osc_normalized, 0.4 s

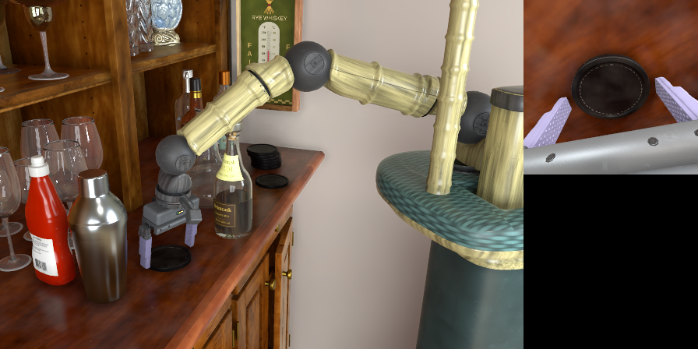R 115 666 23, 14 11 -98, -56 83 1, 110. Camera -821 743 540, 90 -27 -35, -29 -96 1

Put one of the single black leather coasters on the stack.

[0.012, 0.001, -0.041, 0.000, 0.000, 0.000, -1.00]
